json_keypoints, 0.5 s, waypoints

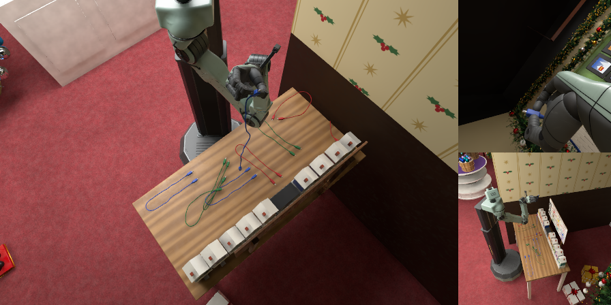R 471 228 802, 92 29 26, 12 -84 52, 1, tips 23 41 129, 24 68 131, 8 55 76, -13 51 67. Base. Camera 920 181 1485, -38 -3 -92, 1 100 -4
{"arm": {"points": [360.3, 193.3, 770.9, 469.6, 237.0, 796.5, 472.1, 219.4, 807.4], "thumb": [23.0, 41.4, 128.7], "index": [24.4, 68.3, 130.6], "middle": [7.8, 54.5, 75.8], "ring": [-13.5, 51.4, 67.4]}, "base": [0.0, 0.0, 0.000]}

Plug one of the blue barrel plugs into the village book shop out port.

{"arm": {"points": [367.5, 186.2, 770.9, 477.1, 229.2, 796.5, 479.5, 211.8, 807.2], "thumb": [24.7, 58.3, 120.5], "index": [28.4, 51.6, 119.9], "middle": [7.8, 53.7, 76.4], "ring": [-13.4, 50.6, 67.9]}, "base": [-0.3, 0.0, 0.000]}
